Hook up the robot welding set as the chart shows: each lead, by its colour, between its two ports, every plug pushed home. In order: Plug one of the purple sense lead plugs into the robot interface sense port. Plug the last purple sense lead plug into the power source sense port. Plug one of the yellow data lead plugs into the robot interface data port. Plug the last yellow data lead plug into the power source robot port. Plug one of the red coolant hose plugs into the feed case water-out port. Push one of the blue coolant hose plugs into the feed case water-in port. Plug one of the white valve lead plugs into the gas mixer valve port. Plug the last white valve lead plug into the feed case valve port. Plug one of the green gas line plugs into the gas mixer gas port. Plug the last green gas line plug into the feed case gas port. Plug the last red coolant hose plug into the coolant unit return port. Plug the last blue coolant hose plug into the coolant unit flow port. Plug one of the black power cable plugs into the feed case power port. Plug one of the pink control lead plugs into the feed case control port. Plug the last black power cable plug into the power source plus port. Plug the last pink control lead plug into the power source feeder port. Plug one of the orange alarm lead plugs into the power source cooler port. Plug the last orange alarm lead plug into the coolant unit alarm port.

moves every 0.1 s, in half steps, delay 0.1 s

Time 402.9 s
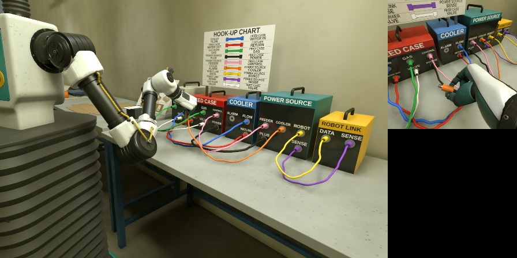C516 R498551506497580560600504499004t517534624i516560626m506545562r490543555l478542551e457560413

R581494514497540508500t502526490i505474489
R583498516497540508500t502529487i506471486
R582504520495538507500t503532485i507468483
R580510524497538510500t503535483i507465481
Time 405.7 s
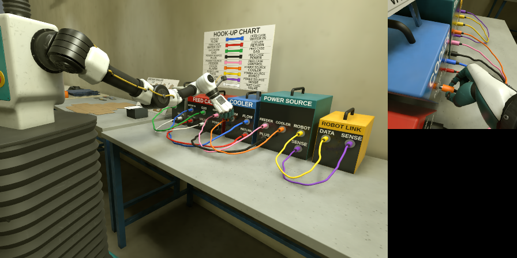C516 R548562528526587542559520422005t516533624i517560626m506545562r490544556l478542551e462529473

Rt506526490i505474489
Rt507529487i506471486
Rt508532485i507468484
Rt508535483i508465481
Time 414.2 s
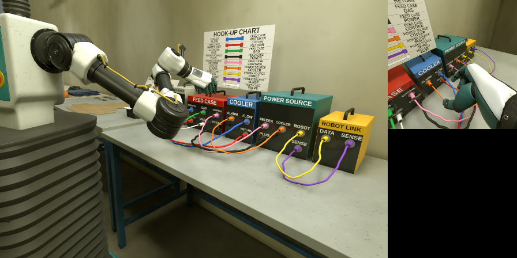C516 R517524494526573563595494468032t515514625i515580625m507544574r490540566l479539560e482533404

done
